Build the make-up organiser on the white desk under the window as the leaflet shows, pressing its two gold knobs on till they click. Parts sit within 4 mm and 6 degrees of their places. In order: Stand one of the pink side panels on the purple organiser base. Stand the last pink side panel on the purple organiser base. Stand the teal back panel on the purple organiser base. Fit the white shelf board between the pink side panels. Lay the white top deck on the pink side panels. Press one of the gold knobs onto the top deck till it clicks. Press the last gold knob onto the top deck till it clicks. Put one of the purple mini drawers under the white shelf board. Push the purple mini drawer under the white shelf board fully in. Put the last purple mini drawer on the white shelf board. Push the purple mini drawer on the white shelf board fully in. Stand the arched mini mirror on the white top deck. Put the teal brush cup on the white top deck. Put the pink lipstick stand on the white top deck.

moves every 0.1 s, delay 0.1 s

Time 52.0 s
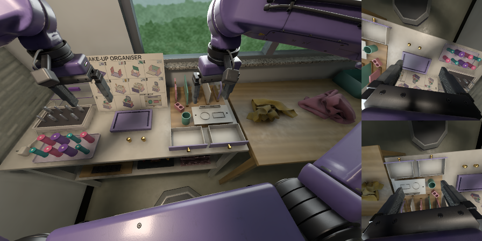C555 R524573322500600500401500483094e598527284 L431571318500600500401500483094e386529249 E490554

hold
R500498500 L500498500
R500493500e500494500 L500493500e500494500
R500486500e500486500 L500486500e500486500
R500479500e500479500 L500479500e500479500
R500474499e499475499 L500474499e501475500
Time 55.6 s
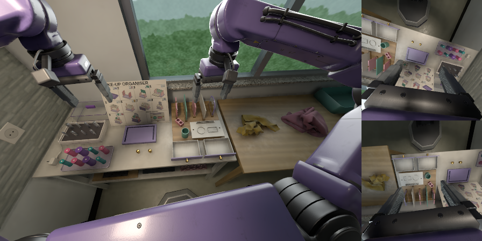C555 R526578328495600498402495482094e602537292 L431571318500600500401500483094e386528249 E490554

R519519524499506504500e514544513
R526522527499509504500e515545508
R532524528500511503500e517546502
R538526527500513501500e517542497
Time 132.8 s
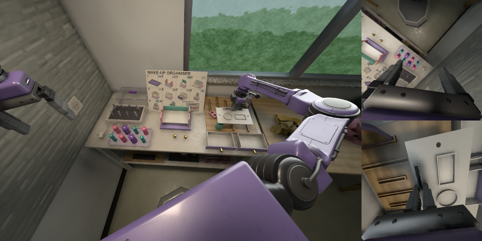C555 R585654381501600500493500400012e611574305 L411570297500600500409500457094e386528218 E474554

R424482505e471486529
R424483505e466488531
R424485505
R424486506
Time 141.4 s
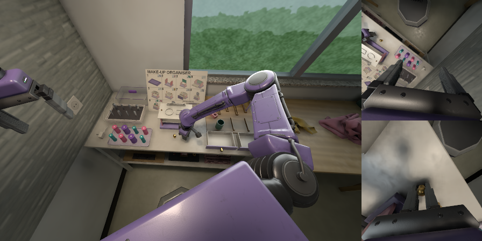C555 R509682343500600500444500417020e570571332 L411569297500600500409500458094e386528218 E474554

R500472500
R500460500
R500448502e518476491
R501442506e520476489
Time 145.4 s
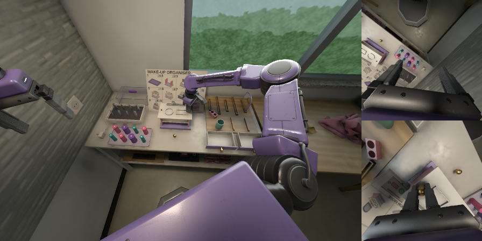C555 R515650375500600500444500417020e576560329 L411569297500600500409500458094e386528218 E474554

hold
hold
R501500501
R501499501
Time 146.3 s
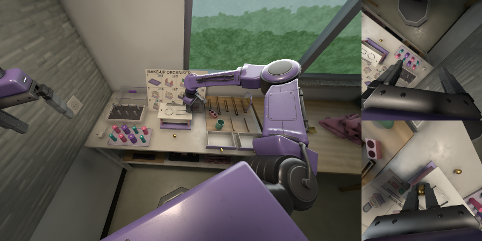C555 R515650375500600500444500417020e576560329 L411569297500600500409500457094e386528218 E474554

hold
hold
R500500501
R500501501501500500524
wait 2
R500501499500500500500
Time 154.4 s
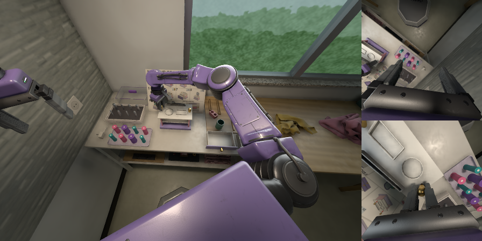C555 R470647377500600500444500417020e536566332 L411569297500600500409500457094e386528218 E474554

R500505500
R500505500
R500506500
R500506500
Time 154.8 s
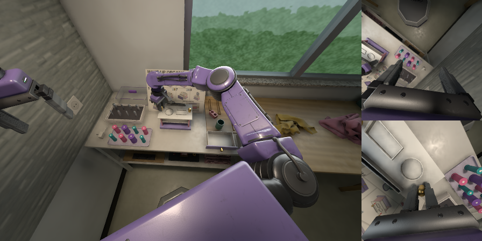C555 R470650377500600500444500417020e535567332 L411569297500600500409500457094e386528218 E474554

R500506500
R500506500
R501508500
R501510500
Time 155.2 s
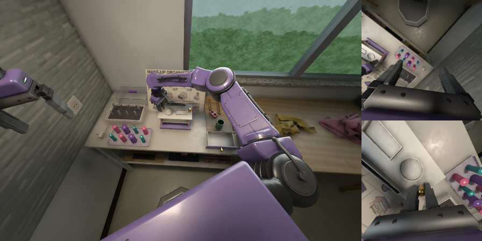C555 R470651378500600500444500417020e534568332 L411569297500600500409500458094e386528219 E474554

R501512500
R501515500
R501517500
R500502501
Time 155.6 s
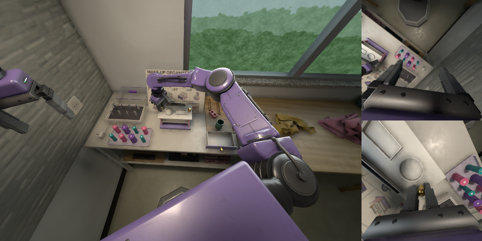C555 R469651379499600501444500417020e534568333 L411569297500600500409500457094e386528219 E474554

R500501501
hold
hold
hold
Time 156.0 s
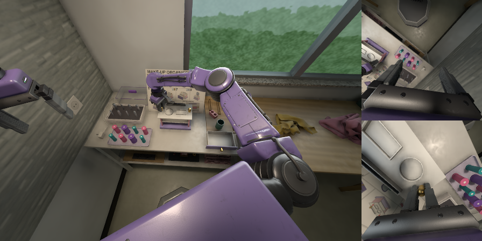C555 R470651378500600500444500417020e534567332 L411569297500600500409500457094e386528218 E474554

hold
R501500500
R501498499
hold
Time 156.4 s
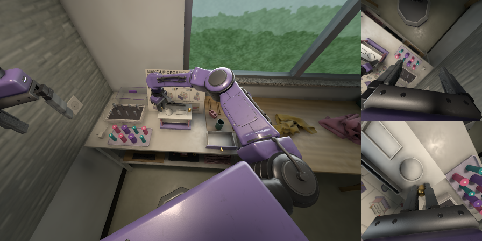C555 R470651378500600500444500417020e534568332 L411569297500600500409500457094e386528218 E474554

hold
hold
hold
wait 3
R500500500
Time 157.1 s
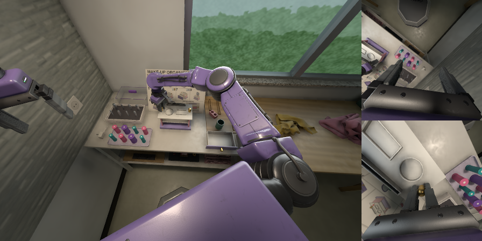C555 R470650377500600500444500417020e535567332 L411569297500600500409500457094e386528218 E474554

R500501500500500500524
hold
hold
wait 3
R501495499
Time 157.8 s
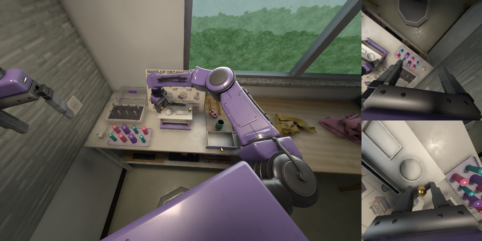C555 R470651378500600500444500417044e535567332 L411569297500600500409500457094e386528218 E474554

R502489499
R504479499
R507473497500500500478
R517478491500497500500
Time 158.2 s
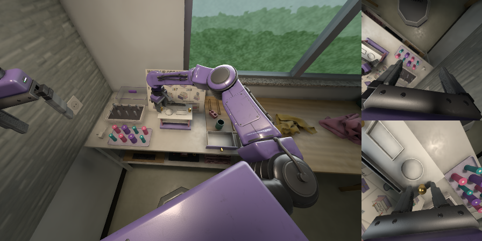C555 R471647377500600500444500417044e536565332 L411569297500600500409500457094e386528218 E474554

R529488486500495500500e537483503
R545498480500492500500e552486503
R555503475499491500500e561489500
R563506471499489500500
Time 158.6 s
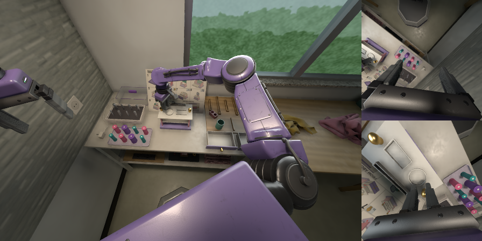C555 R480642373500600501449500414022e548558333 L411569297500600500409500457094e386528218 E474554

R566507468499489500500
R567508467500488500500
R567511467500488499500e570507479
R566515468499488499500
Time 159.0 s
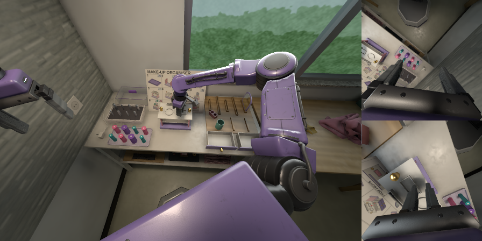C555 R503644362499600501461500408022e573555329 L411569297500600500409500457094e386528218 E474554

R566520469499489499500
R564525470499489499500
R563529470499489499500
R561531471499489499500
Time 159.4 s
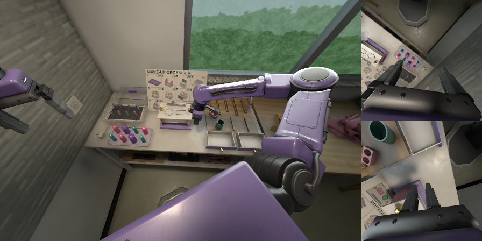C555 R526650350499600501475500403022e597562318 L411569297500600500409500458094e386528218 E474554

R559532472500490499500
R552529475500491499500
R544525479500493499500
R531517485500495499500e517526461
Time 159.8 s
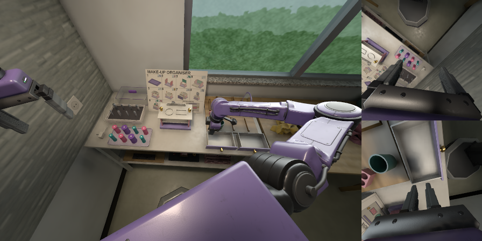C555 R547661340499600500487500401022e615578298 L411569297500600500409500458094e386528218 E474554

R521511490500497499500
R511506495
R505503498500499499500
hold
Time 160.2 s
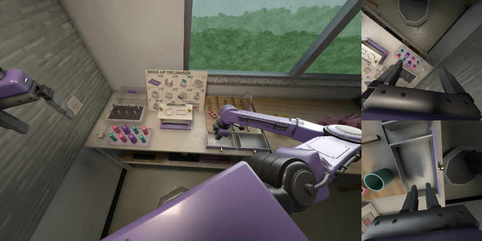C555 R556666335499600500492500400022e620586286 L411570297500600500409500457094e386528218 E474554

hold
R500500500
B499500500
B490500500
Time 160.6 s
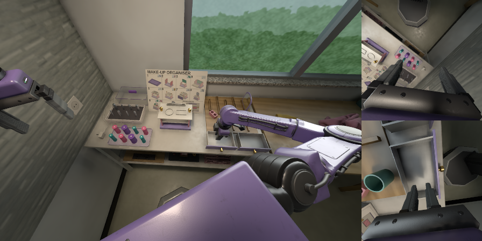C555 R556667335500600500493500400022e620586287 L411570297500600500409500457094e386528218 E474554

B476500500
B464500500
B462500500
B472500499
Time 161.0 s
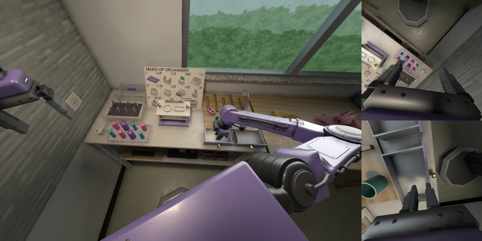C555 R557667335500600500493500400022e620586288 L411570297500600500409500458094e385528219 E474554

hold
hold
hold
hold
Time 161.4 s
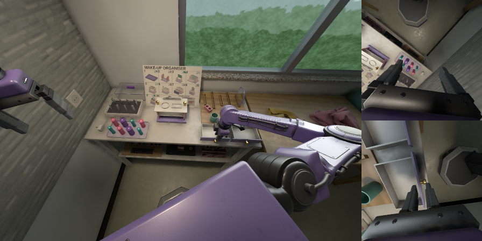C555 R556667335500600500493500400022e620586286 L411570297500600500409500457094e386528218 E474554

hold
hold
hold
hold
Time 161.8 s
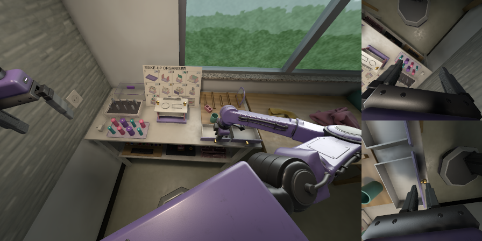C555 R556666336499600501493500400022e620586288 L411569297500600500409500458094e385528219 E474554

hold
hold
hold
R500504501
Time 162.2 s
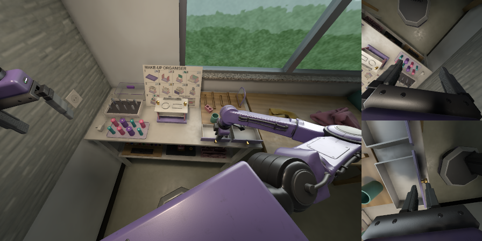C555 R556667335500600500493500400022e620586286 L411570297500600500409500457094e386528218 E474554

R499509504
R498517505
R499522504
R500521502
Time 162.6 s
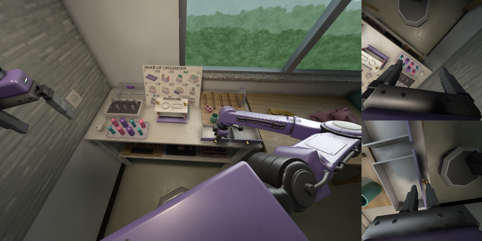C555 R556671336500600500493500400022e619584290 L411570297500600500409500458094e386528218 E474554

R500516501
R500509500
hold
hold
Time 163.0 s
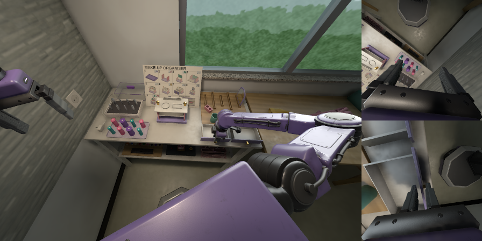C555 R556676337500600500493500400022e617581295 L411569297500600500409500457094e386528218 E474554

R500500500500500500478
hold
hold
hold
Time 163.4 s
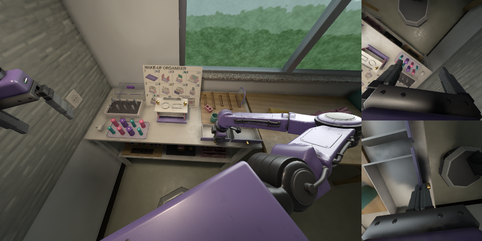C555 R556676337500600500493500400005e617581295 L411569297500600500409500457094e386528218 E474554

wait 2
R500494500
R499487500
R497476499
R494471499
R483477499
